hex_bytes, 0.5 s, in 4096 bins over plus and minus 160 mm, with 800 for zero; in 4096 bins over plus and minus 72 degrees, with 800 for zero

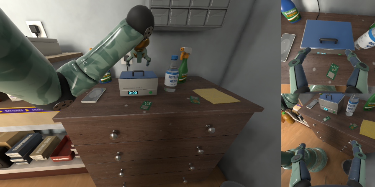R 246 -4 103, -50 64 59, 78 4 62, 83, tips 0 -50 96, 0 49 97. L -10 77 399, -5 68 73, 100 1 7, 65, tips 0 38 96, 0 -38 97. Camera 244, 0 47 88, 100 0 0

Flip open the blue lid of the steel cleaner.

8037FB8018008008000008008008008008008007EB806A0380C80C7F63C78007F37FE80080E7FE
